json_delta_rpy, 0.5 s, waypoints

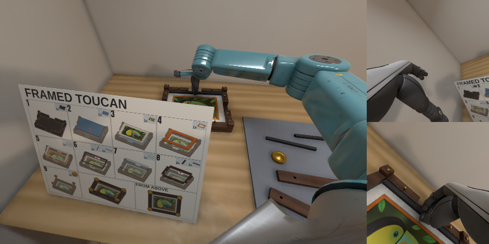R 643 -342 36, 0 2 -100, 85 -53 -1, 5, tips 15 37 124, 23 57 125, 6 57 125. L 387 190 483, 31 0 -95, -95 0 -31, 96, tips 15 12 123, 21 -106 124, 4 -106 125. Base. Head -28 49. Camera 180 -36 457, 58 -31 -75, -47 -88 0

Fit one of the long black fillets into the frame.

{"right": {"position": {"x": 0.2, "y": 0.3, "z": 0.2}, "grip": 0.10, "thumb": {"thumb_x": -0.2, "thumb_y": -2.6, "thumb_z": 0.4}, "index": {"index_x": -0.1, "index_y": 1.7, "index_z": 0.3}, "middle": {"middle_x": 0.1, "middle_y": 1.7, "middle_z": 0.2}}, "left": {"position": {"x": 0.0, "y": -0.1, "z": 0.0}, "rotation": {"roll": -0.3, "pitch": 0.2, "yaw": 0.4}}, "base": {"forward": -0.2, "left": -0.1, "turn_left": 0.0}}
